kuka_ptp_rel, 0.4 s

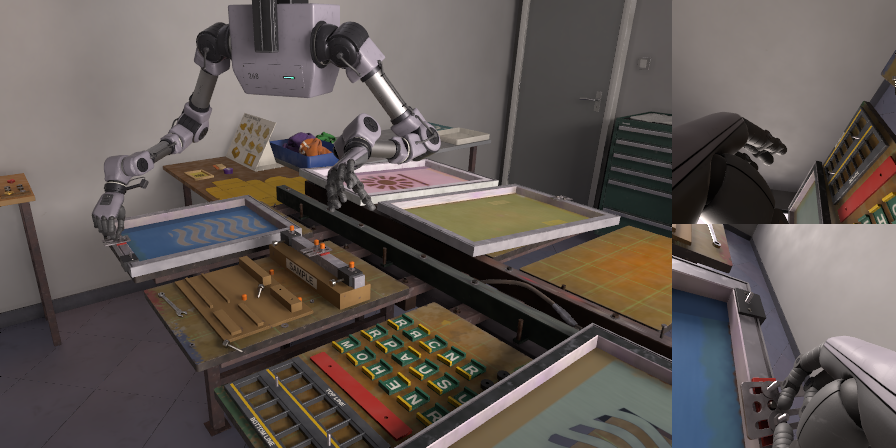R joints -18 32 102 41 -47 -17, 379 -404 39, -1 -1 -100, 95 32 -1, 3, tips 15 33 108, 22 59 109, 5 43 74, -11 40 66, -27 38 59. L joints -24 35 132 -11 -51 4, 427 413 282, 42 53 -74, -90 36 -26, 96, tips 15 12 123, 26 -105 124, 5 -106 125, -16 -106 122, -40 -102 103. Torso joints 707. Base. Camera 1434 855 668, -84 -40 -36, -43 90 0

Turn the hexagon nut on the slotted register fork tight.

R: PTP_REL {A1 -0.37, A2 -1.21, A3 0.39, A4 -4.22, A5 0.47, A6 5.03}
R: GRIP(0.0)
R: SET_thumb({thumb_x 0.7, thumb_y 1.0, thumb_z 0.1})
R: SET_index({index_x 0.2, index_y -6.0, index_z 0.1})
L: PTP_REL {A1 0.00, A2 0.12, A3 -0.02, A4 0.01, A5 0.01, A6 0.11}
